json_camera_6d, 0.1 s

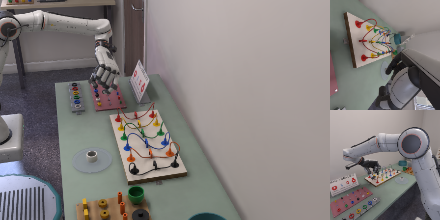R -298 -83 1718, -45 89 6, 71 40 -58, 25, tips 24 34 154, 24 99 156, 9 61 105, -14 57 94, -30 55 84. Base. Camera 1002, 4 -85 -53
{"arm": {"position": [-0.298, -0.083, 1.718], "rotation": [0.541, 0.214, 0.813, 0.713, 0.396, -0.579], "gripper": 0.025, "thumb": [0.024, 0.034, 0.154], "index": [0.024, 0.099, 0.156], "middle": [0.009, 0.061, 0.105], "ring": [-0.014, 0.057, 0.094], "little": [-0.030, 0.055, 0.084]}, "base": [0.000, 0.000, 0.000]}

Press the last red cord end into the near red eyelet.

{"done": true}
